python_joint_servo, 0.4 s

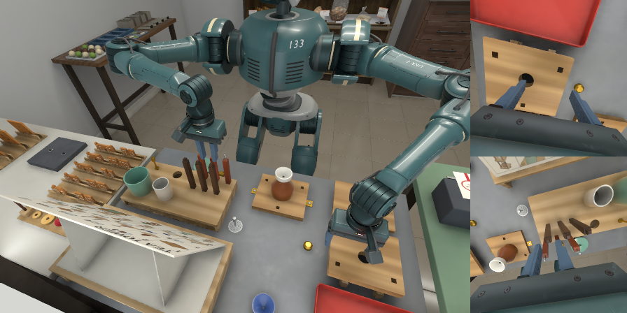R joints 103 38 -99 112 -81 86 74, 409 -125 942, 0 0 -100, -2 -100 0, 27. L joints 96 46 -118 87 -84 67 38, 504 284 804, 0 0 -100, -2 -100 0, 87. Torso joints 340. Base. Camera 851 144 1418, -66 -28 -69, -32 94 -7
right.servo_j([1.799, 0.664, -1.722, 1.952, -1.412, 1.498, 1.288])
right.gripper.move(0.027)
left.servo_j([1.678, 0.810, -2.062, 1.527, -1.473, 1.164, 0.659])
left.gripper.move(0.087)
torso.move(0.340)
base.move(0.000, 0.000, 0.000)

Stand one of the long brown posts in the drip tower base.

right.servo_j([1.780, 0.660, -1.732, 1.954, -1.432, 1.483, 1.293])
left.servo_j([1.678, 0.810, -2.062, 1.526, -1.472, 1.164, 0.659])
